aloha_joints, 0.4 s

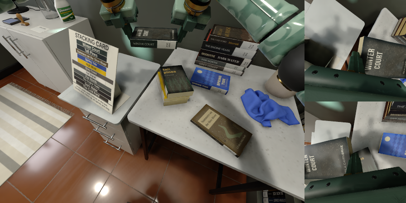R joints 109 4 -65 53 101 -106 75, 724 -20 964, 36 19 -91, 10 -98 -17, 0. L joints 129 28 -107 69 127 -80 63, 718 172 961, 36 -17 -92, -1 -98 17, 0. Torso joints 165. Base. Head 9 52. Camera 225 11 1189, 61 9 -78, 15 -99 0
[2.250, 0.491, -1.868, 1.206, 2.216, -1.402, 1.106, 0.00, 1.894, 0.071, -1.129, 0.927, 1.768, -1.855, 1.311, 0.00, 0.165, 0.000, 0.000, 0.000, 0.150, 0.900]

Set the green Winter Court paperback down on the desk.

[2.334, 0.677, -1.867, 1.647, 2.171, -1.366, 1.240, 0.00, 1.867, 0.302, -1.207, 1.572, 1.923, -1.985, 1.872, 0.00, 0.167, 0.000, 0.000, 0.000, 0.149, 0.900]
